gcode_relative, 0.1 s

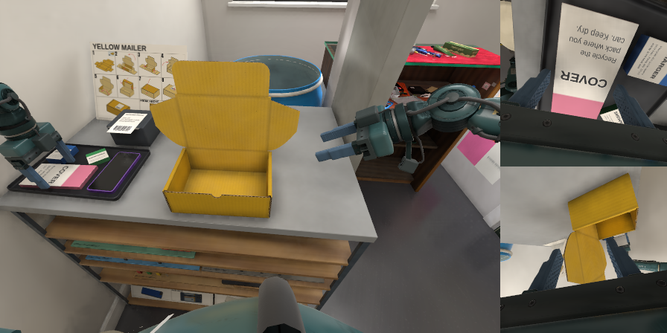R 507 -115 1006, 21 79 -58, -96 27 1, 64. L 490 577 880, 0 -6 -100, 100 5 -1, 93. Base. Head 6 43. Camera 112 9 1299, 73 7 -68, 10 -100 0

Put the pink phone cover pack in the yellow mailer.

T2 G91 G1 X0.0 Y0.3 Z-3.7
